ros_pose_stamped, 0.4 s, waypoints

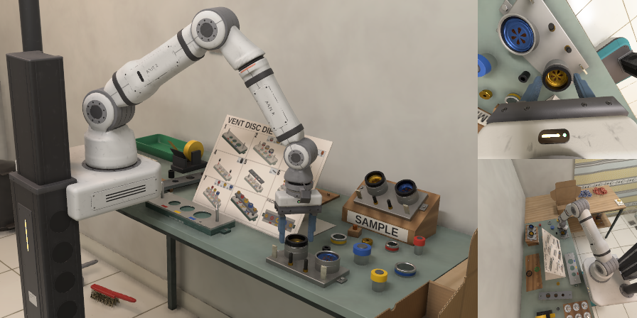R 277 -515 64, 0 0 -100, -83 55 1, 64. Base. Camera -839 -1476 740, 65 69 -30, 73 -68 2
pose: {position: {x: 0.2769, y: -0.5147, z: 0.0642}, orientation: {x: 0.473, y: -0.881, z: -0.003, w: 0.001}}
gripper: {position: 0.0642}
base: {forward: 0.0000, left: 0.0000, turn_left: 0.000}

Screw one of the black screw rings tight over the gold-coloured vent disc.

pose: {position: {x: 0.2769, y: -0.5147, z: 0.0641}, orientation: {x: 0.761, y: -0.649, z: -0.002, w: -0.001}}
base: {forward: 0.0001, left: 0.0000, turn_left: 0.000}
